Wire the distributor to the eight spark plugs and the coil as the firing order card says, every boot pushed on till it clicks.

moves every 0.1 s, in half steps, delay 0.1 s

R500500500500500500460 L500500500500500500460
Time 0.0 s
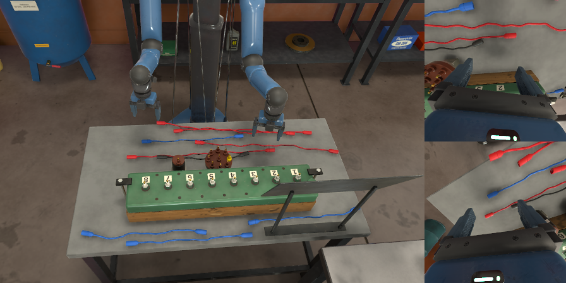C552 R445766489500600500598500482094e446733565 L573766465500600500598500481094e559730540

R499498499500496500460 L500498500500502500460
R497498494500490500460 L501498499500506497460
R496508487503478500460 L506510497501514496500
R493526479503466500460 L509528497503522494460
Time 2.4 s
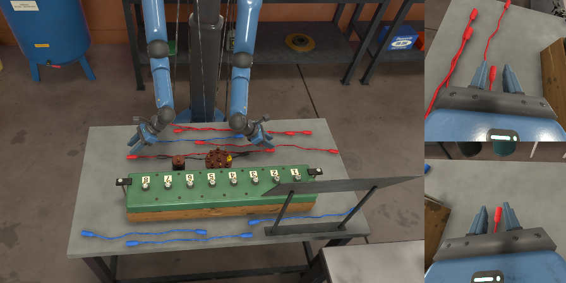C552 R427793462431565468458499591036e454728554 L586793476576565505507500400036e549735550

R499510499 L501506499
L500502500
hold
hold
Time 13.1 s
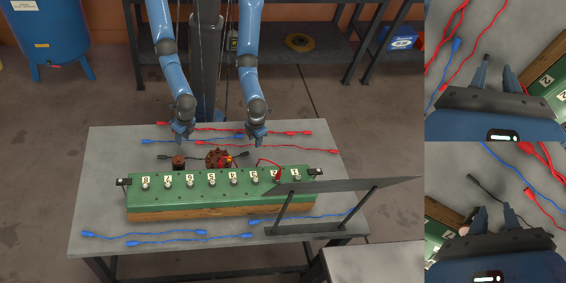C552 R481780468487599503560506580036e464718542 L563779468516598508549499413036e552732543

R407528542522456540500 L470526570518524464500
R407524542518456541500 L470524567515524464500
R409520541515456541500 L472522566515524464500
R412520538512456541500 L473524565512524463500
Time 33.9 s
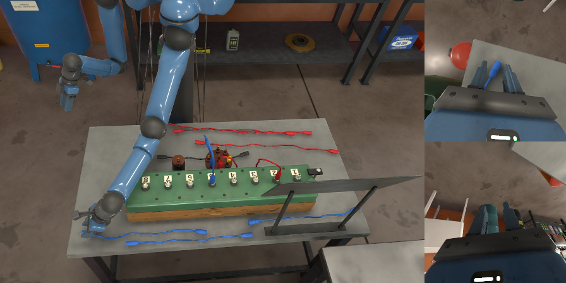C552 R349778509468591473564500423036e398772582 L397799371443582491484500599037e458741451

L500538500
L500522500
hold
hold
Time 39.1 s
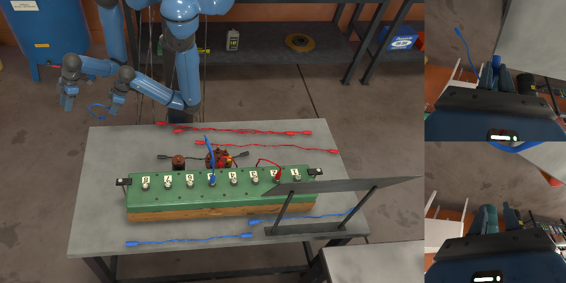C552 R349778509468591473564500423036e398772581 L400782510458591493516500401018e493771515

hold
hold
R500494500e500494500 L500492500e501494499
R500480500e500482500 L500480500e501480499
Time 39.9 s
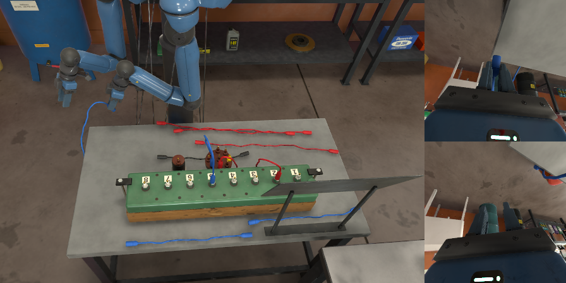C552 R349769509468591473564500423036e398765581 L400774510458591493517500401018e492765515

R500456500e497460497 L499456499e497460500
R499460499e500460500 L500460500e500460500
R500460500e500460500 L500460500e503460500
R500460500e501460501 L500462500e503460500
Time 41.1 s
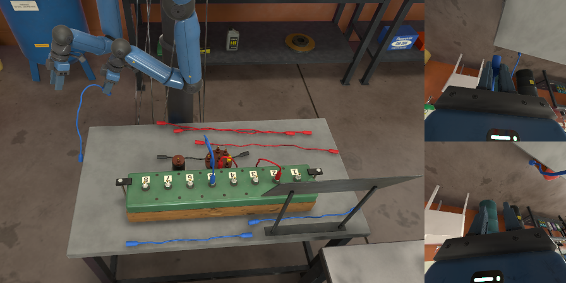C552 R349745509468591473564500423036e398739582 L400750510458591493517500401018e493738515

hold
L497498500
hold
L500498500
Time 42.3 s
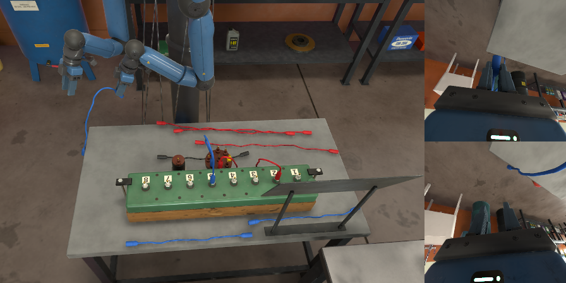C552 R370745499471591470573500431036e411739578 L421750506459591488529501404018e513739523

L503498503499500501500 B462530555
B461530558
B461531560
B462531559
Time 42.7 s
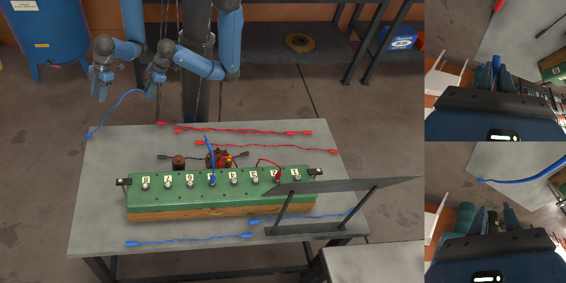C552 R400745492476591466582500443036e426739575 L450750507461590482543500410018e534739535

B464529555
B466527551
B470524545
B476521538
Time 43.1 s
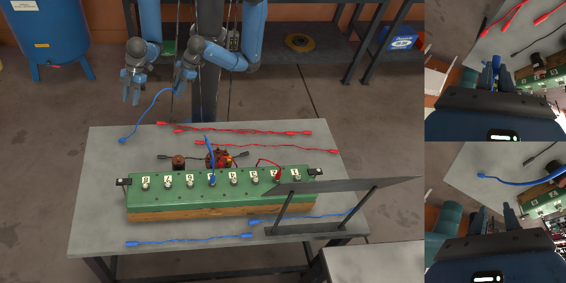C552 R433745488482591462591500458036e445739575 L480750511465590476557500418018e559739553

B481516530
B487511520
B494505510
hold
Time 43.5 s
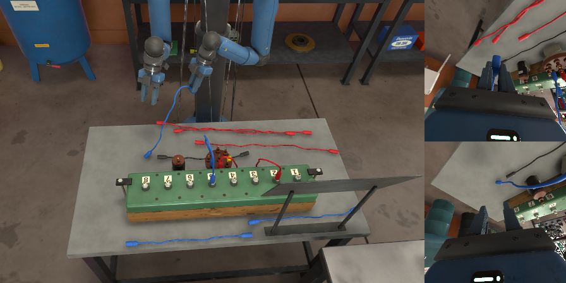C552 R450745489485591460594500465036e455739576 L494750516467590473564500423018e571739566

hold
hold
hold
hold
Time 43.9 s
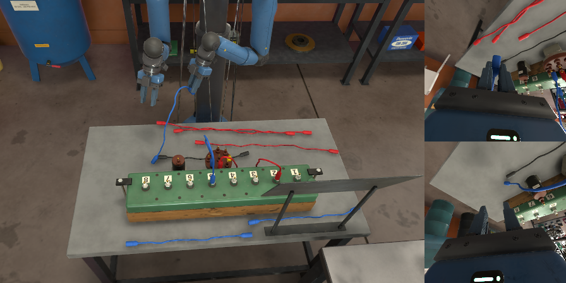C552 R448745488486591461594500465036e455739576 L492750515467590473564500423018e571739566

hold
hold
hold
hold
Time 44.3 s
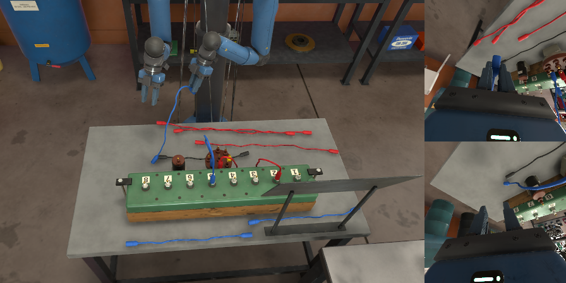C552 R449745489485591461594500465036e455739576 L493750515467590473564500423018e571739566

hold
hold
hold
R501496501500494500500 L501488501
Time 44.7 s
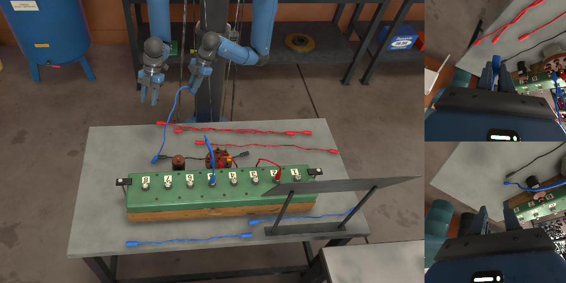C552 R449745489485591461594500465036e455739576 L493750515467590473564500423018e571739566

R503496500497488500500 L500478497500502500500
R503510500494476500500 L499472487499508504500
R504528501494462500500 L499476479497518508500
R508544503492450500500 L512500475493528515500
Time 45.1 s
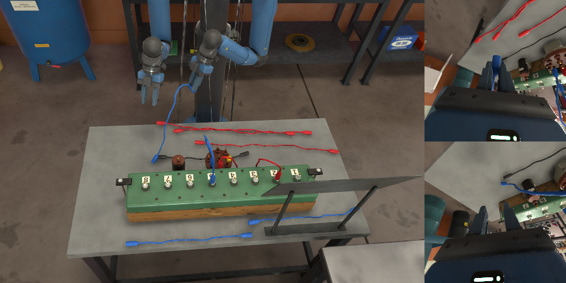C552 R449747489491590457598499479036e455739579 L493745513464589474560501420018e569739565

R514554503489444500500 L529524478490534524500
R520558506489440500500 L544520491487530529500
R521560507487438498500 L552504502488526531500
R521564507486438497500 L549500511487522529500
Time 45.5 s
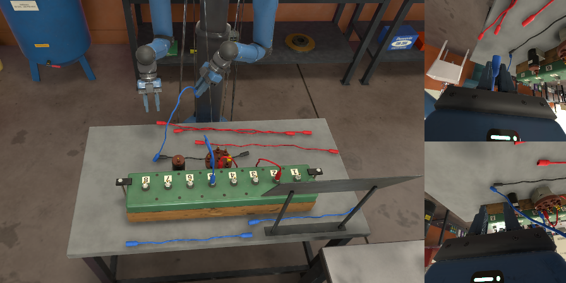C552 R453759489512586451598499522036e457739590 L500748510443579479539504408018e576736578

R520566506485440495500 L542502512487518527500
R518566507486442494500 L537502512488514525500
R517562506487446493500 L531502512488510522500
R517554503487456493500 L525502509490508518500
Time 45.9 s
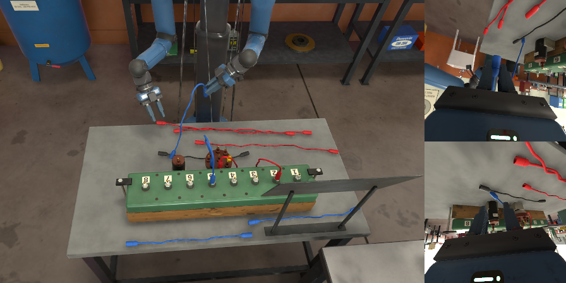C552 R458775491541579454575500566036e460738593 L510748513424562480526502404018e569729601

R517544500490470496500 L518500507493506515500
R514528497496484499500 L511498506496504510500
R509512497499494499500 L506498503
R504504499 L501500501499502501500
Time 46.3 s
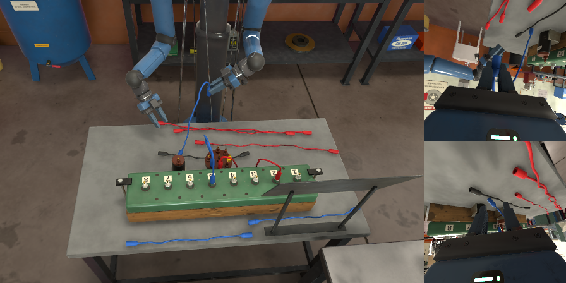C552 R461782491549575457565501576036e459738591 L513748514419555481523500403018e563728604

R500502500
hold
hold
R507504493500500503500
R516510485499498504500
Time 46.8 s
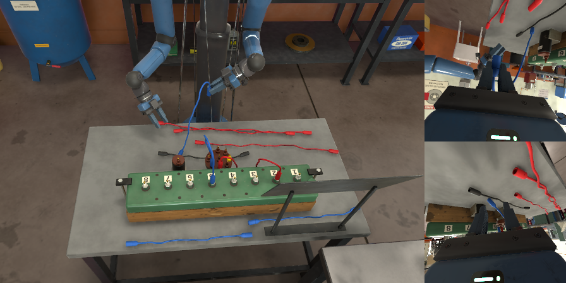C552 R461782491549575457565501576036e459738591 L513748514419555481523500403018e563728604

R527520474496496507500
R535526464494496508500
R538530461493498510500
R539530460491498511500
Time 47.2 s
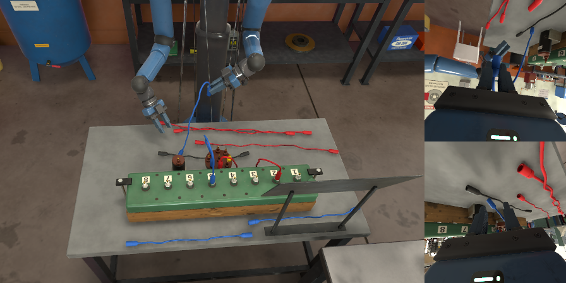C552 R467787484546577456563507578036e457739587 L513748514419555481523500403018e563728604

R539532460491496514500
R536530460490494515500
R535530458487494518500
R532532458483494522500
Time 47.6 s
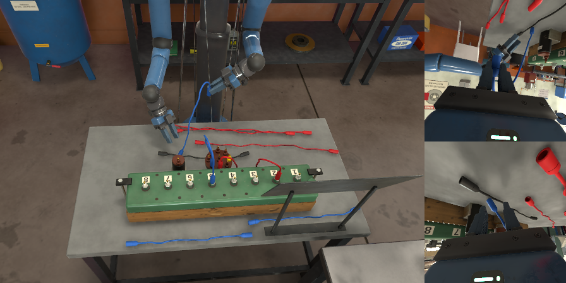C552 R474793476540578452559518579036e456739583 L513748514419555481523500403018e563728604

R528534460477494528500
R519532462474492531464
R510520476480494525500
R503508489487496515500
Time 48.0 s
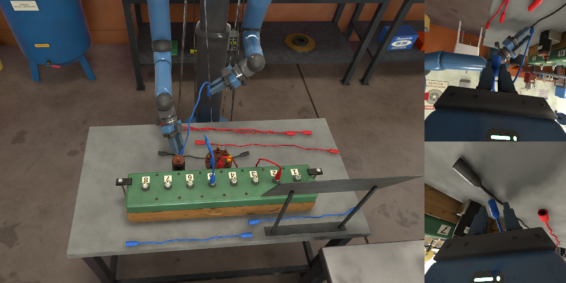C552 R480801467527577442549541577036e455739579 L513748514419555481523500403018e563728604

R500502494493498507500
R499500499
hold
hold
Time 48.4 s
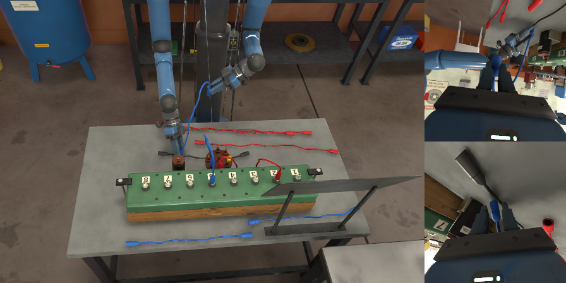C552 R481802465523575437544549575023e455739578 L513748514419555481523500403018e563728604

R500496500
R500492500
R500484503
R500478503
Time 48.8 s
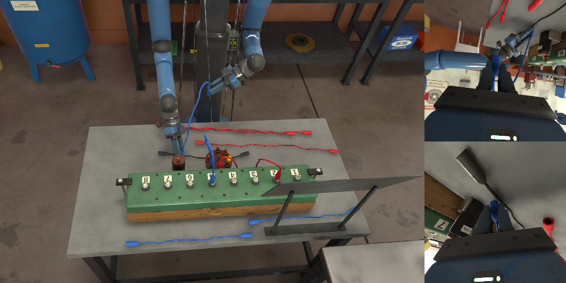C552 R481801465523575437544549575018e455739579 L513748514419555481523500403018e563728604

R500476500
R500480500
R500488500
hold
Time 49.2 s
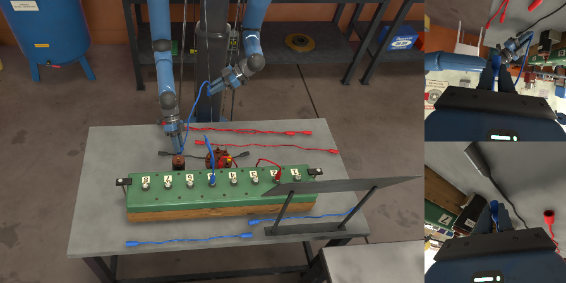C552 R481796465523575437544549575018e455739580 L513748514419555481523500403018e563728604

hold
R501488499 L506494492501494499500
R501474499 L513486479500488497500
R503454494503502497500 L528484457499476493500
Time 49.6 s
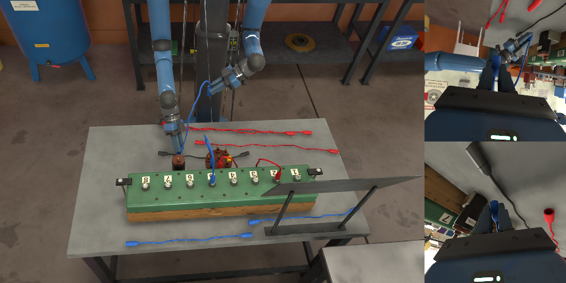C552 R481794465523575437545549575018e455739580 L513748512420556479526500403018e562728603

R504434487506504494500 L541488439502462490500
R509416475509508489500 L550500425503450492500
R513408462513512482500 L555512416501442496500
R515408447513514479500 L560528409500440500500
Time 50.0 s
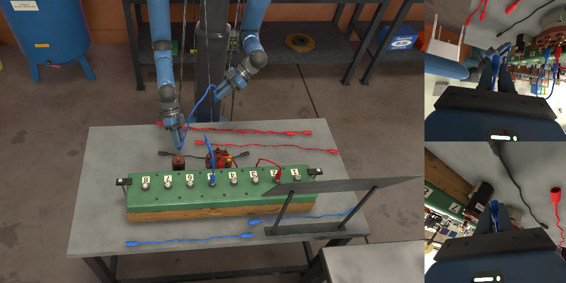C552 R482781462524576440549544575018e456739577 L521746501430560460549499413018e561729601

R514412434513516479500 L563540404501442504500
R511420422513518479500 L564546402501446507500
R512430414510518479500 L563546398498448507500
R509440408509518480500 L546544392494452506500
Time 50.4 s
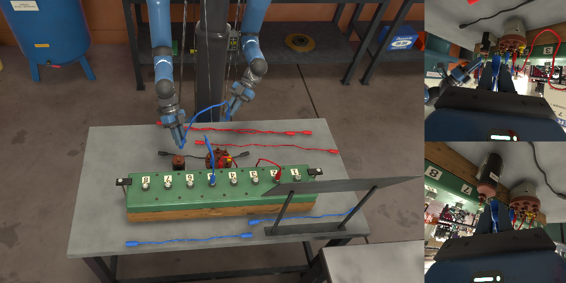C552 R485760446530577444566525571018e458735552 L536755477454559433583503445018e560733594

R509448403509520480500 L523540392493462504500
R515456400509522480500 L496528401496478501500
R523464400506522480500 L479516412
R533480407506522480500 L472510422
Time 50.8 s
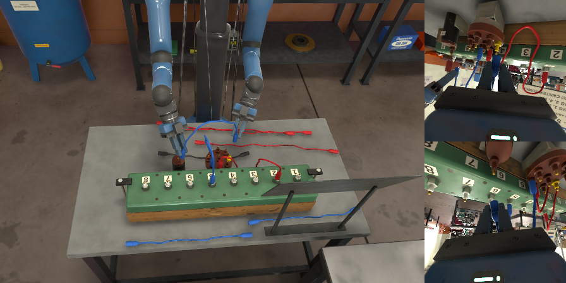C552 R487751427533577445578512562018e460728536 L540762457469555423594503465018e563737582

R540500420506520483500 L473510429500500500500
R529524450503514489500 L478508443
R516540479500508494500 L484504460
R506536497 L489500477
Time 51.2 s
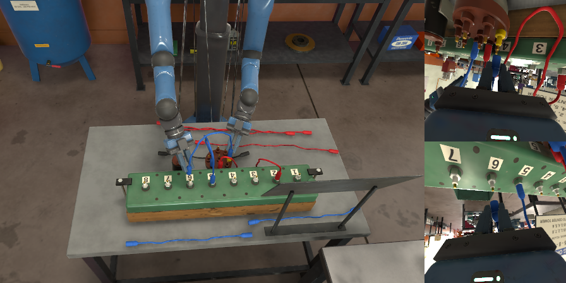C552 R494750409534575443586499551018e463718521 L534764441470555422594503465018e562739566

R501518501 L496498490
R500506503
L500500500
hold
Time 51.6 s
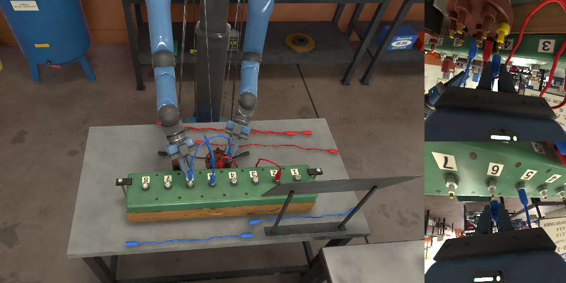C552 R495755409534575443587499549018e464718521 L533764438469555422594503465018e562739562

hold
R500502500501500499500
R499506501503500494500 L499504501499500496500
R496510501504498490500 L497512500497498494500
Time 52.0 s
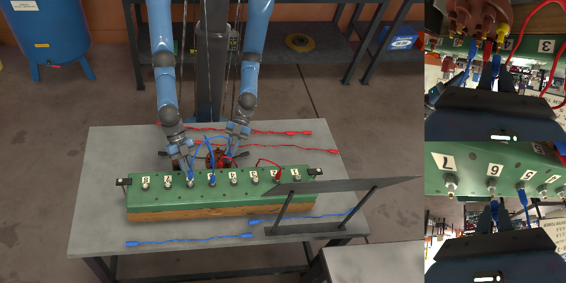C552 R495756409534575443587497549018e463718521 L533765437470555422594503465018e562739562

R499516501 L497518500
R500522500 L500522500499500499500
R501526501 L501524501
R501526501 L501524501
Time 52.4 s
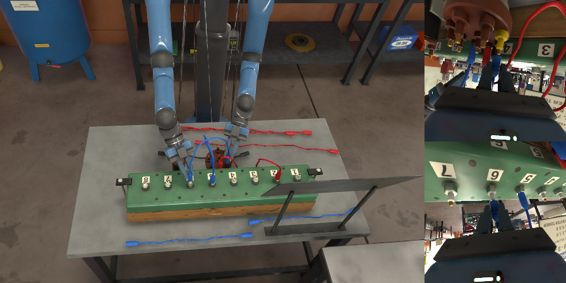C552 R494759409538574445586493550018e463717521 L532768437471555421594500466018e562739562

R501528504 L501528501
R501530504 L500528500
R501536504 L501532499
R501538504 L501534499
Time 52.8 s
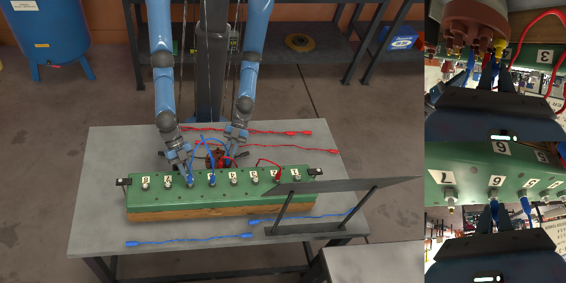C552 R494763409538573443587494550018e462717521 L532771438471553420594499466018e562739563

R501542504 L503540500
R501546504 L503544500
R500548503 L503546500
R500546503 L503546500
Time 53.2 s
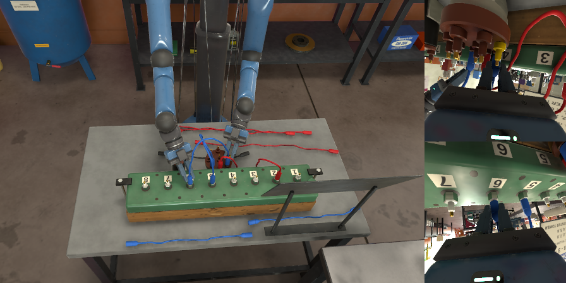C552 R494764409538571441587495550018e462717521 L532772438471549418594499466018e562739563

hold
R500548503 L504544501
hold
hold
hold
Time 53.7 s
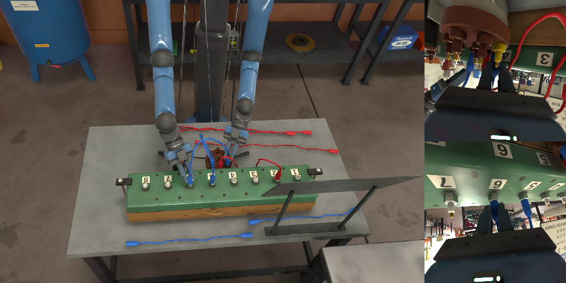C552 R494764409538571441586495550018e462717521 L532772438471549418594499466018e562739563

hold
L504542501
R499556504 L504550501
R499560504511500503500 L504554501
R500564503 L506558503
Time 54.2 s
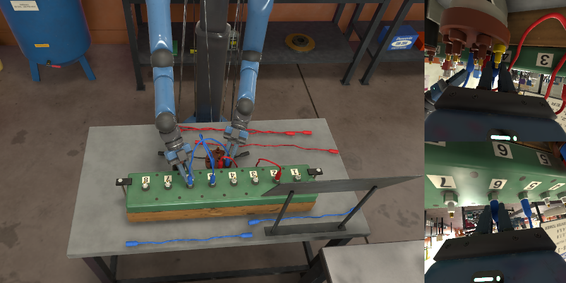C552 R494764409539570440587495550018e462717521 L532773438471548418594499466018e562739563

R500566503 L506560503
hold
hold
R500566500 L506560506
hold
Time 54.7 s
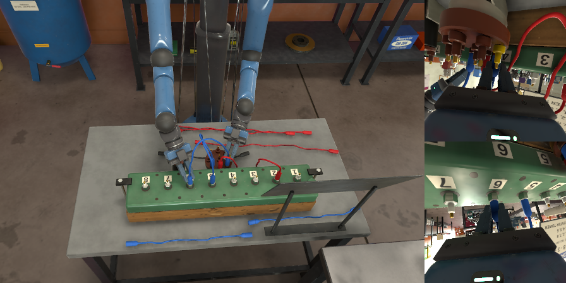C552 R494764409539570440587495550018e462717521 L532773438470548417594499466018e562739563

hold
R500564500
hold
L507560507
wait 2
R501536499513500504511 L506530506520500495510
R504512499 L504504507520500495506
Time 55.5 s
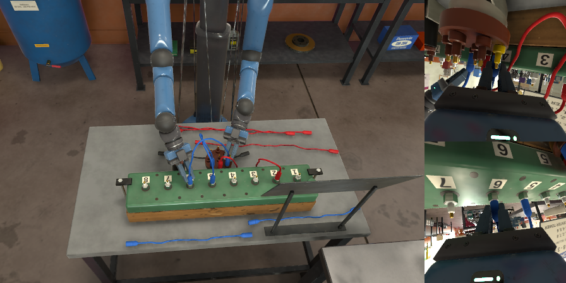C552 R494764409539570440586495550018e462717521 L532773438471548417594499466018e562739563

R504506499 L504496507
L504486501
R503500503 L504490510
R497490508 L505490517500500500513
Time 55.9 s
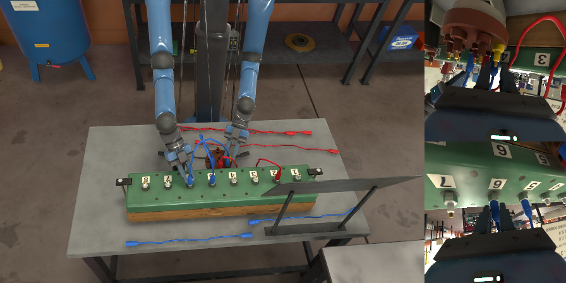C552 R495765409538574444587493550029e463717521 L533772439472555421594500466024e562739565

R485480522504498501500 L511484531500500500500
R478474535508494506507 L516476546
R468476553515486513500 L521468563
R462484567522478520500 L527466577
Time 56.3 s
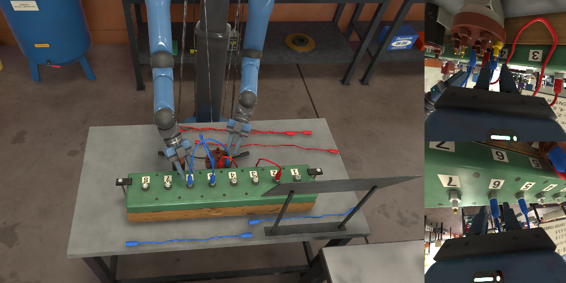C552 R491760414537578449585494552036e461720524 L536767447472555421594500466029e563738575

R462496570526472525500 L530468583
R465508564529472527500 L527474580503502497500
R465518559529472530500 L523502564519512490500
R464526557528472532500 L518530544534524481500
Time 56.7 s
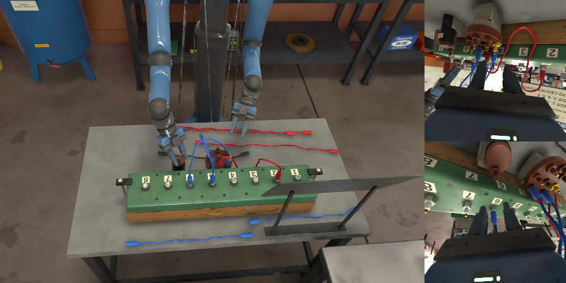C552 R483759429529592472574497567036e460719523 L542761465471558423593499464037e562735589

R464530554526472533500 L512544521542532474500
R462534553525472534500 L510550507546534470500
R465538553523472536500 L511550503546536467500
R468540553522474537500 L514546506543536467500
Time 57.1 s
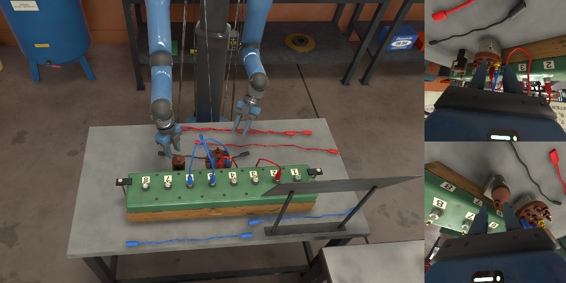C552 R475766441508600495559499581036e462719523 L545770469471583452582496442037e561738573

R469544552520474539500 L515542507540534464500
R471546550518472539500 L515540507538534461500
R472546549516472537500 L517538506535536458500
R474544548515472538500 L520534503533536457500
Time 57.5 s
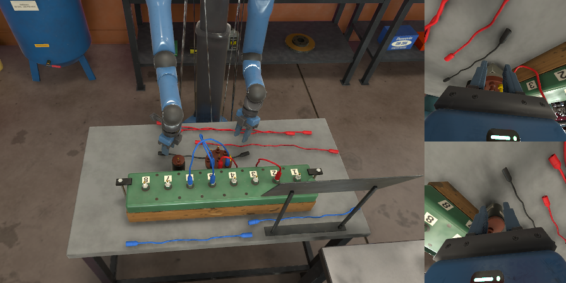C552 R469776452479598508540501591036e466721527 L549780471489598485562495421037e561739555

R476544548512472538500 L521530502532534455500
R479542545511472537500 L521526502528534454500
R481542543509472536500 L520524500524532455500
R485542539508474534500 L518524499521530458500
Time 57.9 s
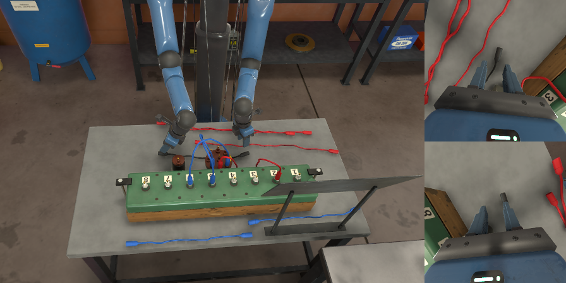C552 R464784461454588510522501597036e469725532 L553785471518598505540497409037e558738546

R490542530505482526500 L516530499515526466500
R494538517501488516500 L511534500508518476500
R498526507 L506528500504508487500
R500514503 L501516499501502496500
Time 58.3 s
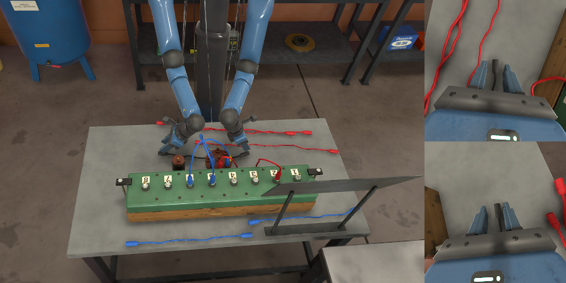C552 R462793468437577505507499600036e472727537 L556792471544589510522500402037e555737541

R500504500500500500500
R500500500
hold
hold
